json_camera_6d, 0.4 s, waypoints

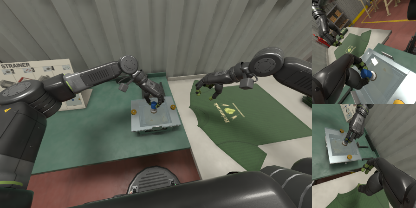R 231 -41 490, 0 63 78, -79 -47 39, 41, tips 15 19 124, 24 75 125, 6 75 125, -10 40 66, -22 40 60. L -11 1 532, 0 64 77, -98 -16 14, 20, tips 13 -29 124, 23 -64 125, 5 -63 125, -10 -43 56, -22 -42 51. Base. Head -9 49. Camera 555, 0 -64 -77
{"right": {"position": [0.231, -0.041, 0.490], "rotation": [-0.611, 0.615, -0.500, -0.792, -0.473, 0.386], "gripper": 0.041, "thumb": [0.015, 0.019, 0.124], "index": [0.024, 0.075, 0.125], "middle": [0.006, 0.075, 0.125], "ring": [-0.010, 0.040, 0.066], "little": [-0.022, 0.040, 0.060]}, "left": {"position": [-0.011, 0.001, 0.532], "rotation": [-0.212, 0.752, -0.624, -0.977, -0.161, 0.137], "gripper": 0.020, "thumb": [0.013, -0.029, 0.124], "index": [0.023, -0.064, 0.125], "middle": [0.005, -0.063, 0.125], "ring": [-0.010, -0.043, 0.056], "little": [-0.022, -0.042, 0.051]}, "base": [0.000, 0.000, 0.000], "head": [-0.157, 0.864]}

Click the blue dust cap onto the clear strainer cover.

{"right": {"position": [0.231, -0.041, 0.490], "rotation": [-0.611, 0.615, -0.499, -0.792, -0.474, 0.385], "gripper": 0.041, "thumb": [0.015, 0.019, 0.124], "index": [0.024, 0.075, 0.125], "middle": [0.006, 0.075, 0.125], "ring": [-0.010, 0.040, 0.066], "little": [-0.021, 0.040, 0.060]}, "left": {"position": [-0.012, 0.012, 0.545], "rotation": [-0.211, 0.752, -0.625, -0.977, -0.166, 0.131], "gripper": 0.005, "thumb": [0.018, -0.060, 0.112], "index": [0.021, -0.046, 0.119], "middle": [0.005, -0.050, 0.119], "ring": [-0.010, -0.043, 0.056], "little": [-0.022, -0.042, 0.051]}, "base": [0.000, 0.000, 0.000], "head": [-0.158, 0.863]}
